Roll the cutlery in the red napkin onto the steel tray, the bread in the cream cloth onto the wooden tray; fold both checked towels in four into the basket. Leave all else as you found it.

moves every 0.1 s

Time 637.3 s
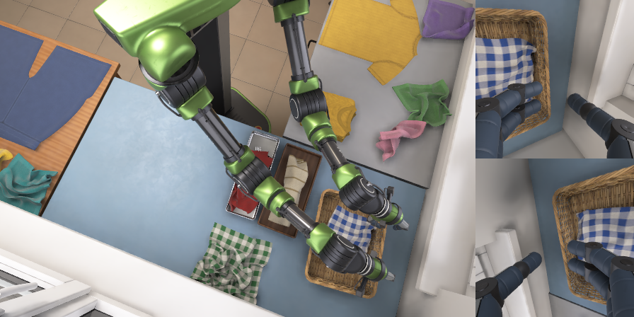C577 R610752218546587481420550533030t500476646i512523646m488523647e515743294 L625752254543586474580450467029t500524646i512477647m488477647e562739353

R499470501e501468499 L499470501e501468499
R500470501e501468499 L499470502e501468499
R500470502e502467499 L500469502e501468499
R500469502e502467499 L500469502e501468499
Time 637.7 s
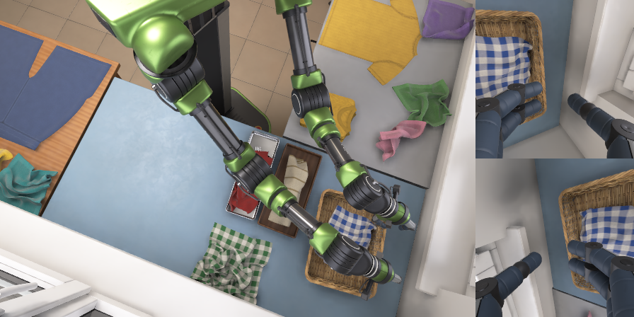C577 R610742218546586481420550533030t500476646i512523646m488523647e515734294 L625743254543586474580450467029t500524646i512477647m488477647e562730353

R500468502e502467499 L500468502e501468499
R500469502e502467498 L500469502e501468499
R500469502e501467498 L500470502e501468499
R499469502e501467499 L500469502e501467499
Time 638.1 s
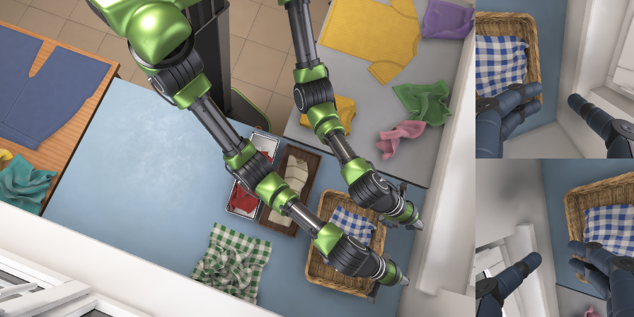C577 R610734218546587481420550533030t500476646i512523646m488523647e515724294 L625734254543586474580450467029t500524646i512477647m488477647e562720353

R499469502e501467499 L500469502e501467499
R499468502e501466498 L500468502e501467499
R500467502e502466498 L500468502e501467498
R500468502e502467498 L500469502e501468498
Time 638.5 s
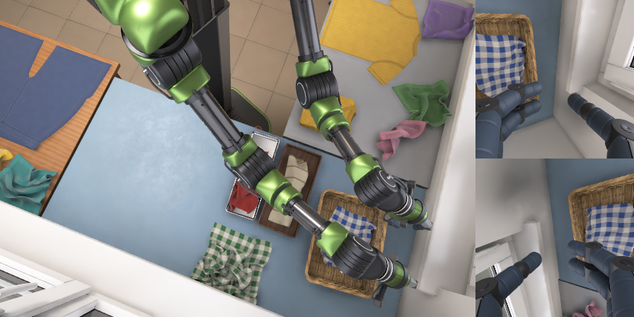C577 R610723218546587481420550533030t500476646i512523646m488523647e514715294 L625724254543586474580450467029t500524646i512477647m488477647e562711353

R500471502e502468498 L500471502e501469499
R500475502e501469499 L500475502e501470499
R500481501e501474499 L499481502e501475500
R500487502 L499487502
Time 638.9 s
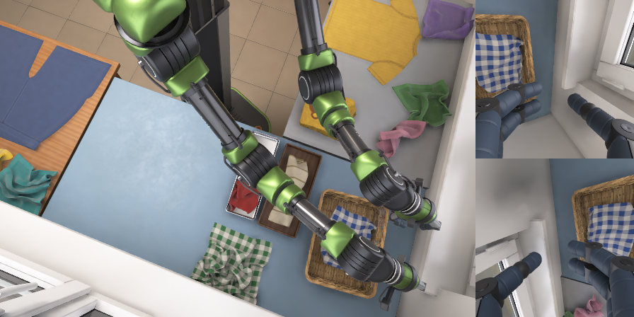C577 R610715218546587481420550533030t500476646i512523646m488523647e514706294 L625716254543586474580450467029t500524646i512477647m488477647e562702354

hold
L500496501
hold
hold
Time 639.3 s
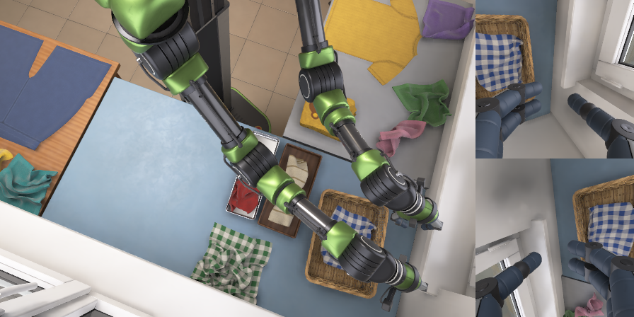C577 R610714218546587481420550533030t500476646i512523646m488523647e514704294 L625714254543587474580450467030t500524646i512477647m488477647e562700354

hold
R499498502
hold
R497499502500500501500 L498500502
R494501503499499501500 L496501502499499501500
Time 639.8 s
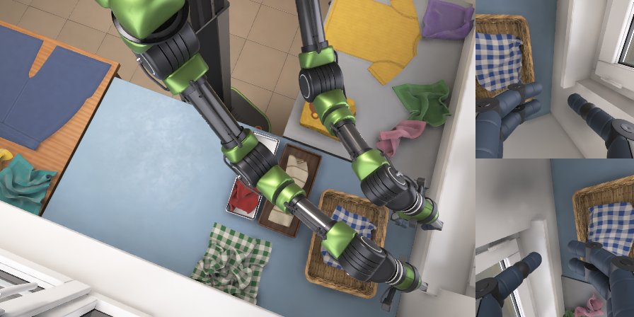C577 R610714218546587481420550533030t500476646i512523646m488523647e514704294 L625714254543586474580450467030t500524646i512477647m488477647e562700354

R486504506498498503500 L491505503498498503500
R476509510495497504500 L485508503496496506500
R465513513493495507500 L479513503494495508500
R456516515492494508500 L474516503493494510500
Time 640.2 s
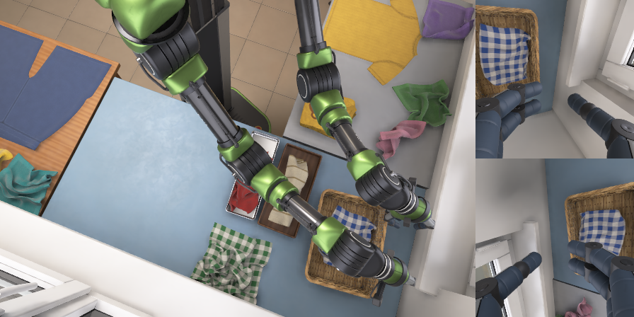C577 R603717221543588478416547527030t500476646i512523646m488523647e511709297 L620717254539588472584454472030t500524646i512477647m488477647e561702354

R450518517491493509500 L470518504492493511500
R448520518491493510500 L468519504492492512500
R447521519490493510500 L467520504491492512500i500499500
R447521519490493510500 L468520504491492512500
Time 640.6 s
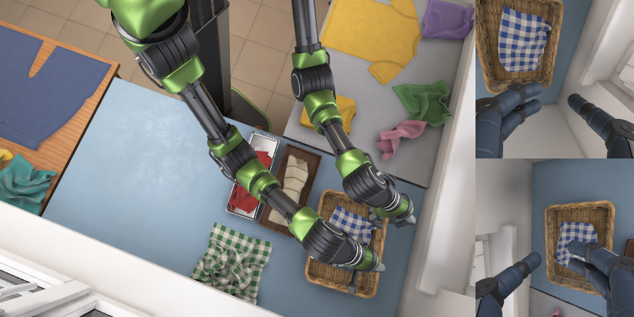C577 R586724226536589472410541516030t500476646i512523646m488523647e502720303 L610724255530589467591463483030t500524646i512477647m488477647e557706356

R447521519490493510500 L468521504491492512500
R448520519490493510500 L468520503492492512500
R447520519490493511500 L468521504492492512500
R447521519490493511500 L468521503492492512500
